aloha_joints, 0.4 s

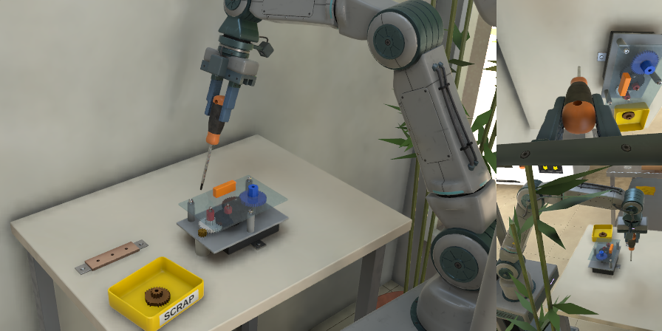R joints -13 23 -4 77 22 81 87, 573 172 1052, -6 34 -94, -99 -16 0, 31. Torso joints 399. Camera -422 875 1617, 68 -54 -49, -61 -79 2
[-0.225, 0.401, -0.066, 1.342, 0.386, 1.411, 1.513, 0.28, 0.399]

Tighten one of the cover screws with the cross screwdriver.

[-0.229, 0.469, -0.023, 1.157, 0.301, 1.591, 1.315, 0.00, 0.399]
